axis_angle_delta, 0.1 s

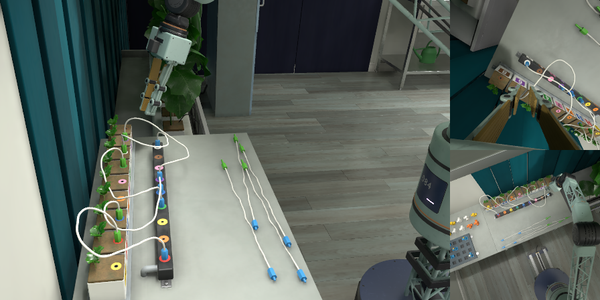R 1022 -266 1015, 34 17 -92, -46 89 -1, 24. Base. Camera 1007 1041 1583, -16 -86 -49, -99 16 4

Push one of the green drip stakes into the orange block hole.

position: -5.2 3.0 0.7; rotation: -0.39 0.71 0.59 11.9
base: 0.0 0.0 0.0
